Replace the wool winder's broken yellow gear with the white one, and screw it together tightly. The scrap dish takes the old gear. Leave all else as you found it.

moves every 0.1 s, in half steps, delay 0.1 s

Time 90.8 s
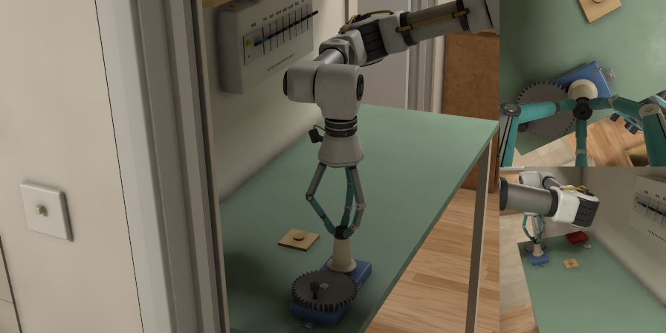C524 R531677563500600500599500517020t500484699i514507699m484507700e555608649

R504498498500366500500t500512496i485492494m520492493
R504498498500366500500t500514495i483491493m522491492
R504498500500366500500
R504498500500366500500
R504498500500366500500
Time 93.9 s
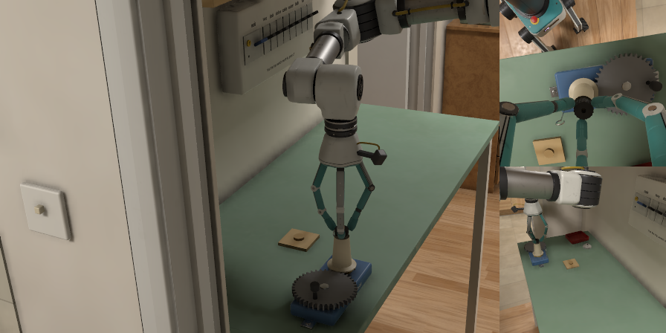C524 R531677563500600500407500462026t500481699i517510699m482509700e551594649

R503498496500644500500t500498501m500501500
R503498496501642502500
R504498498501642502500
R504498498501644502500
R502498499498644501500
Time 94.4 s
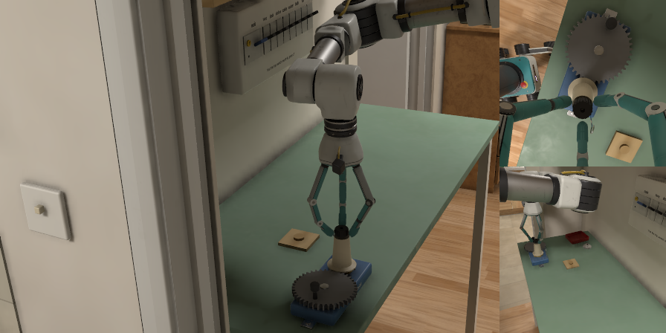C524 R531677563500600500429500570034t500476700i520512699m479512700e552597649

R504498498500644500500
R501498497500644500500
R503498496500644500500
R501500497501644502500
R504498498501644502500
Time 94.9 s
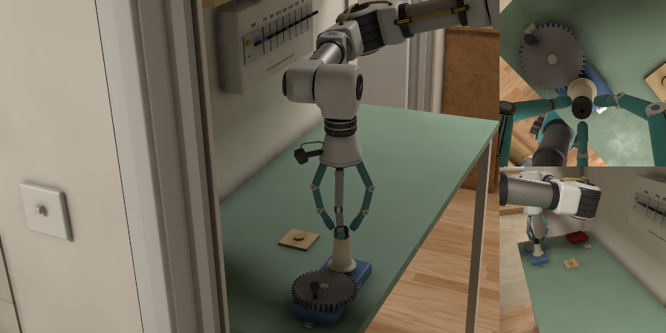C524 R531677563500600500528500596035t500476700i520512699m479512700e553602649

R504498498500644500500
R503498496500642500500
R501498497500642500500
R501498497500644500500
R502498499500636500500
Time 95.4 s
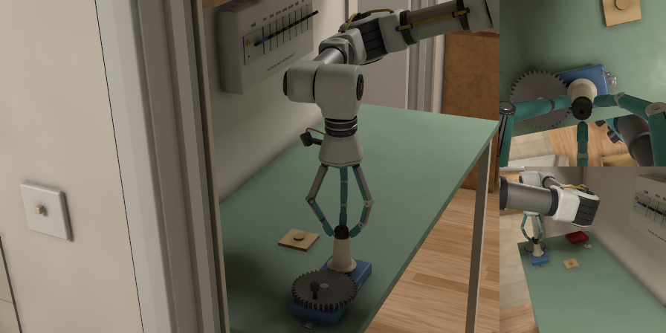C524 R531677563500600500597500522035t500476700i520512699m479512700e555607649

R504498498500596500500
R504498498503550501500
hold
hold
R502498499500500500500
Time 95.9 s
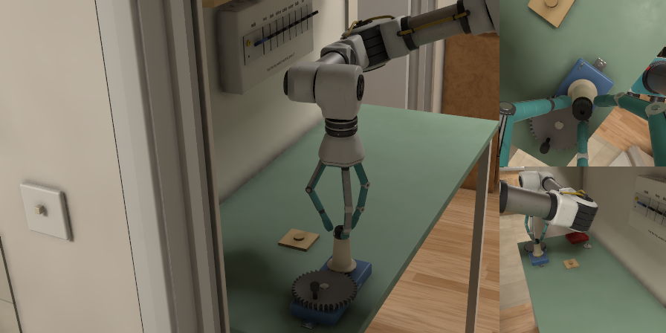C524 R532677563500600500591500460035t500476700i520512699m479512700e556611648

R502498499t500503500i498499500m503499500
R502498499500498500500t500509500i493496500m508496500
R501498497500496500500t500505500i491495500m505498500
R501498497500492500500t500505500i496498500m501500500
R502498499500482500500m503498499
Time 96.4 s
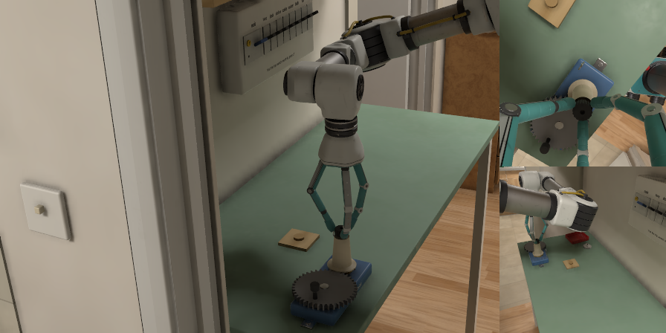C524 R531677563500600500592500460023t500482700i515509700m483510700e556611648

R502498499500446500500t500508498i493496497m510494497
R503498496500408500500t500512496i486491494m517490494
R503498496500378500500t500513495i485489494m519490493
R504498498500368500500
R504498498500366500500t500513495i485490494
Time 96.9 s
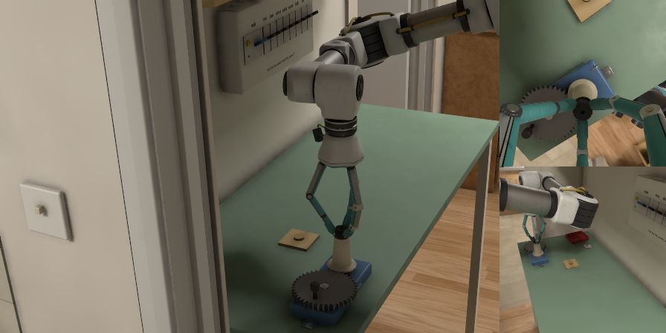C524 R531677563500600500600500505020t500484699i513509699m484509700e555608649

R504498498500366500500
R504498498500366500500t500511497i489492496m514493495
R504498498500364500500i488491495m515492494
R504498498500364500500i489492496m514493495
R504498498500364500500t500513496i487491495m516492495
